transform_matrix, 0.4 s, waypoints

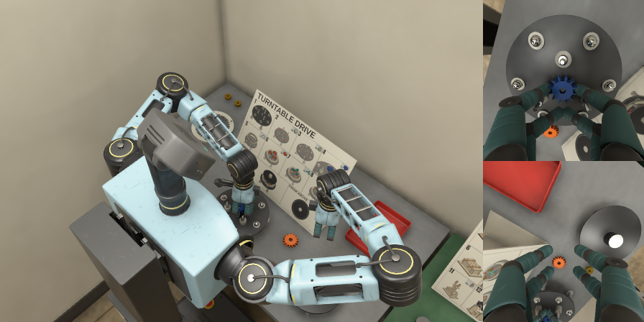R 393 -190 152, 0 0 -100, -87 -50 0, 30, tips 19 -23 131, 19 23 131, -19 23 131, -19 -23 131. L 316 57 82, -1 -2 -100, 87 50 -2, 31, tips 19 22 130, 19 -25 132, -19 -6 126, -19 6 126. Base. Camera -205 -506 1310, 42 45 -79, 70 -71 -4
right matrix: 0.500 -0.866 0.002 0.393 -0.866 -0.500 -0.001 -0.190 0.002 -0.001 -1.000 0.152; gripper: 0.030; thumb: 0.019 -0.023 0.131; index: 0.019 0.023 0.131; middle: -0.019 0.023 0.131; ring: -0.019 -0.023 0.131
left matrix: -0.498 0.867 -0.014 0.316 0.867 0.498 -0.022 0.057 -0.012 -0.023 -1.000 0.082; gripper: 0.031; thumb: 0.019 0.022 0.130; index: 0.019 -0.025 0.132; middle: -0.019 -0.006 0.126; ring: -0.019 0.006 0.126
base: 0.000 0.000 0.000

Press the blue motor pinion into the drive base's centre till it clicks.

right matrix: 0.500 -0.866 0.001 0.393 -0.866 -0.500 0.002 -0.191 -0.002 -0.002 -1.000 0.152; thumb: 0.019 -0.022 0.131; index: 0.019 0.024 0.131; middle: -0.019 0.022 0.131; ring: -0.019 -0.022 0.131
left matrix: -0.504 0.863 -0.019 0.316 0.864 0.504 -0.010 0.057 0.001 -0.021 -1.000 0.087; gripper: 0.047; thumb: 0.019 0.032 0.131; index: 0.019 -0.032 0.131; middle: -0.019 -0.024 0.130; ring: -0.019 0.024 0.130
